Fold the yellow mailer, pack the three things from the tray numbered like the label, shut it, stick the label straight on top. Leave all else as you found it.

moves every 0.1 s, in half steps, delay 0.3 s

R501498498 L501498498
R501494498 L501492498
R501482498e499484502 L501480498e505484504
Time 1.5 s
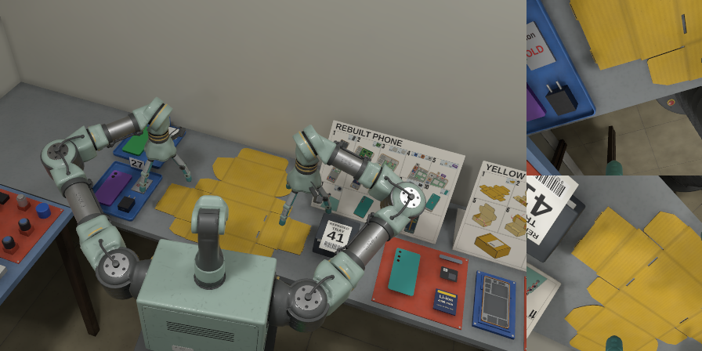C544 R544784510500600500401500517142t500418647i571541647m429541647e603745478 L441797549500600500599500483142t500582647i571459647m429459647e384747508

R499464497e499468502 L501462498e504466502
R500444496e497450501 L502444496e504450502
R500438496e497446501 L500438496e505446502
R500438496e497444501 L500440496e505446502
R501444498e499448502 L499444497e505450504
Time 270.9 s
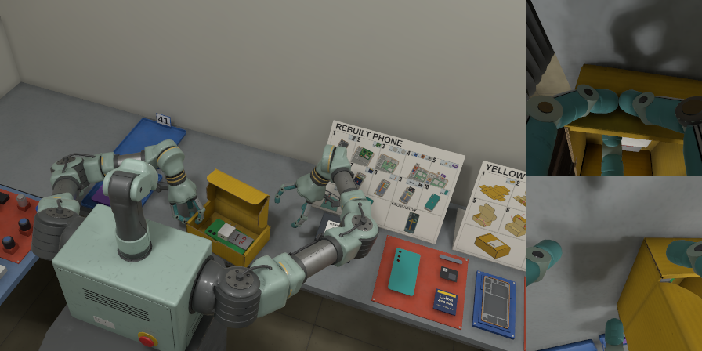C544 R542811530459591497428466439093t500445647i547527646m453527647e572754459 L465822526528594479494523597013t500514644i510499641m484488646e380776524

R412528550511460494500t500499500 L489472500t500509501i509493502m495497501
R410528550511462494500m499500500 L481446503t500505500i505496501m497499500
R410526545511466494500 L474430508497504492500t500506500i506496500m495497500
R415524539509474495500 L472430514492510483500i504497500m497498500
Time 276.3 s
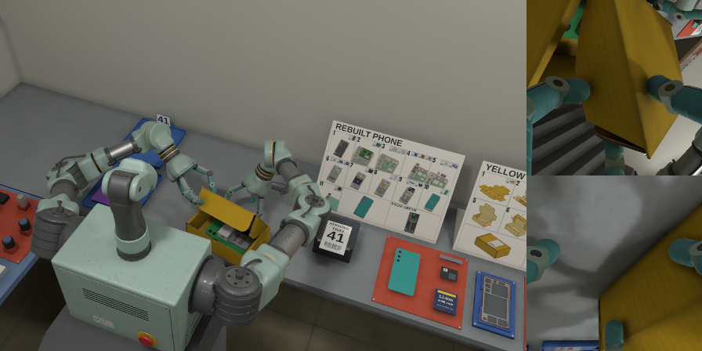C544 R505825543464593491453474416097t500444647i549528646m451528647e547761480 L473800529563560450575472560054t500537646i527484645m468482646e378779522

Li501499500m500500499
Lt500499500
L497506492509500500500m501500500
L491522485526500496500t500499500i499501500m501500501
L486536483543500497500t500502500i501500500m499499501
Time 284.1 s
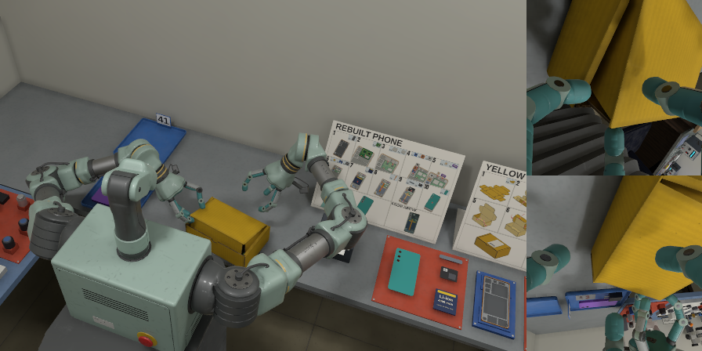C544 R517799531444583500441460430077t500452647i539523646m460523647e568755463 L466808522558579480574458552051t500535647i528484646m472484646e365779518

R569468410490554548500t500509499i490494499m510494498 L540470505502478529500t500497499i497502499m503502499
R570474413490554548500t500505500i496498500m504497500 L541472507502478529500t500491498i490506497m511506497
R569482419489554550500t500505500i496498500m504498500 L541474507504478530500t500495500i496502500m504502500
R566490426489554550500t500501500 L541474507502478529500t500497501i498501501m503501501
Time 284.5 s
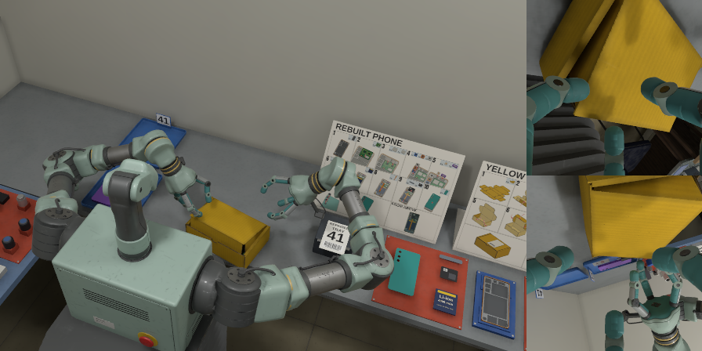C544 R526792519427568513437442449071t500455647i537521646m463522647e582764439 L471803523547587487574469560048t500533647i527484646m473484646e377771526

R563498432491554549500t500508499i490494498m510494498 L541474507502478529500t500498501i499500502m501500502
R563502436491554549500t500504500i497498500m503498500 L540474509502478529500t500498499i497501499m503502499
R565506439490554548500t500504501i497498501m503498501 L540474509502478529500t500499500i499500500m501501500
R566508440490552548500t500503500i498499501m502499501 L540474509504478530500t500498500i497502499m503502499
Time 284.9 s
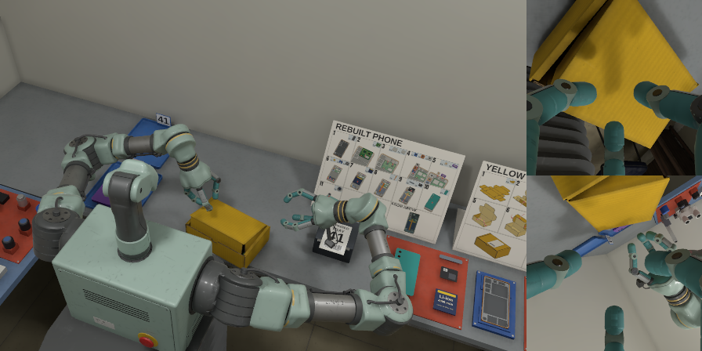C544 R539788504418544537445420476058t500462646i531518646m469518646e587768412 L478798524531595494569482570036t500527646i522487646m478487646e392761531

R563510443490550546500t500505500m503498500 L538474508503480528500t500491497i490506495m511507495
R557510447492546542500t500505500i497498500m503498500 L534476507504482526500t500496501i497502501m503502501
R551508450491544540500t500504500i496498500m504498500 L528480506501484522500t500497501m501500502
R547508453492540538500t500505500m504498500 L518486504t500502501i503499502m498499502
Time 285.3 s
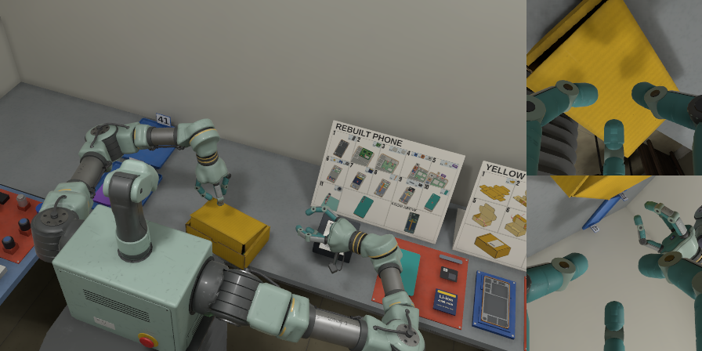C544 R550788494424525561465406495046t500468647i526515646m474515647e588763389 L485794526514599498562493579031t500525646i520488646m480488646e408751532

R542506455493538536500t500505499i494497498m506496498 L508492501501494507500t500491496i489506495m511507494
R539506463492534532500t500501500i500500501m501500500 Lt500498499i498501499m502501499
R525502474495526520500t500502499i497498499m503498499 L496496498t500495498i494504497m506504497
Rt500499501i501501501m499501501 Lt500504502i505497503m494496503
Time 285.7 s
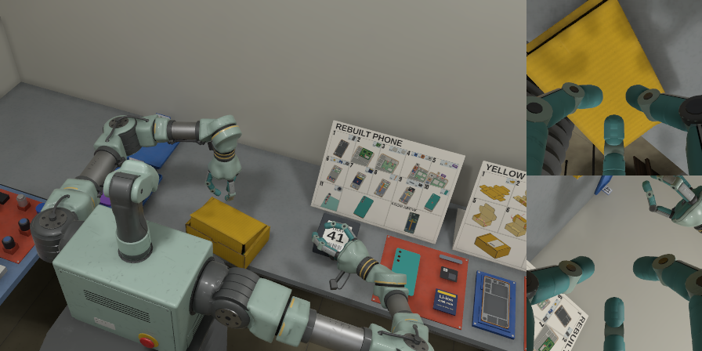C544 R560789487438512578488401506036t500474646i522513646m478513646e587751378 L490791527501600500554500584022t500520646i517490646m484491647e420743531

Rt500502499i497498499m503498499 Lt500503502
Rt500500501i501500501m498501501
Li502499501
Rm498501501
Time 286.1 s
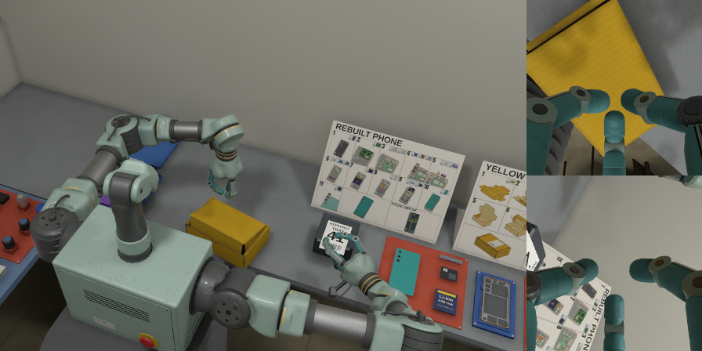C544 R566791482450507586503401510030t500476646i520512646m481511646e589738380 L490791527500600500553500585011t500515644i512493644m489494644e421742531

hold
L495498502
R495494498 L495500502e503508499
Le503510499
hold
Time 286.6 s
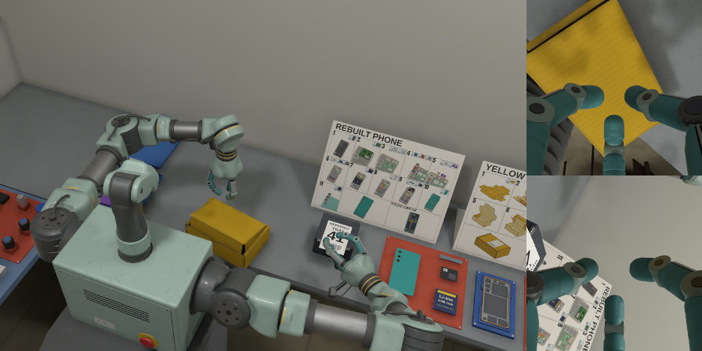C544 R566791482451507587504401510031t500476647i520511647m479512647e589738380 L490791527500600500553500585021t500519646i516491647m484491646e421742531

hold
hold
L497514477
L497532453
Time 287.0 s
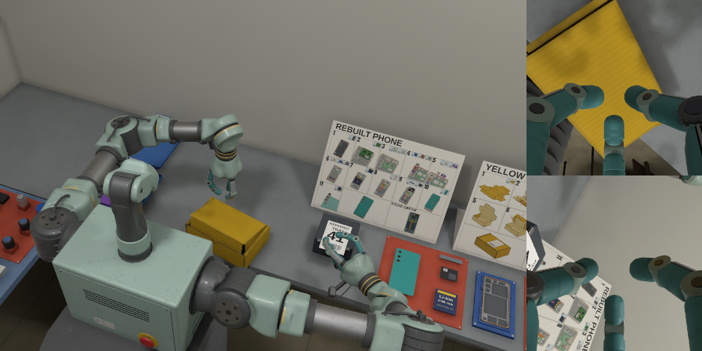C544 R566790482451507587504401510031t500476647i520511647m479512647e589738380 L490791528500600500553500585021t500519646i516491647m484491646e421743531

L499548434
L498550431
L497550442
L494548456
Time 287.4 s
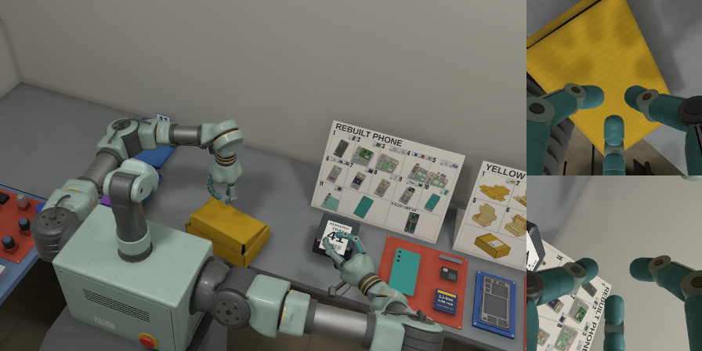C544 R566790482451507587504401510031t500476647i520511647m479512647e589738380 L490794523500600500554500584021t500519646i516491647m484491646e421745531

L491546472
L489542480
L489540486
L490538487
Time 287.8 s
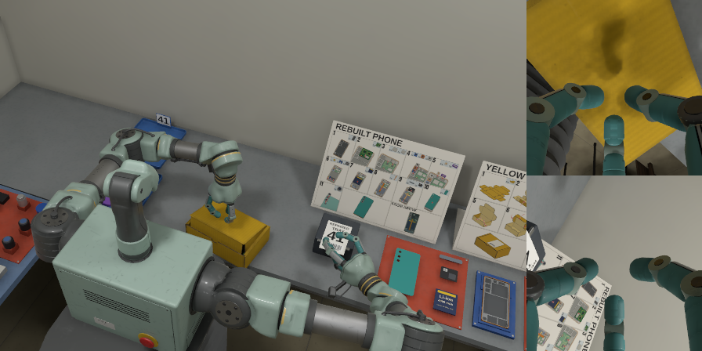C544 R566790482451507587504401510031t500476647i520511647m479512647e589738380 L490803514500600500553500584021t500519646i516491647m484491646e422753529

L491538490
L493536492
L494532495
L495526496
